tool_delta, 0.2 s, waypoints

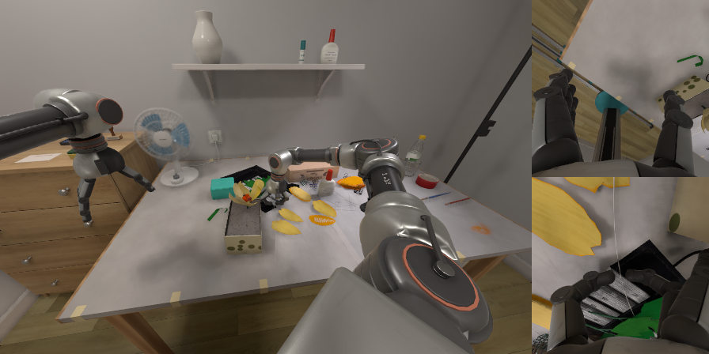R 36 553 635, -9 100 -1, -99 -9 -9, 13, tips 0 -16 129, 23 103 129, 0 14 130, -23 103 129. L -402 310 383, 0 100 0, 71 0 71, 126, tips 0 76 145, 23 -74 147, 0 -74 147, -23 -74 147. Base. Camera 563, 0 53 85, 100 0 0

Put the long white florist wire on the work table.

R500499507500500500501t500500499i500500500m500500500r500499500 L500500500 B500500500
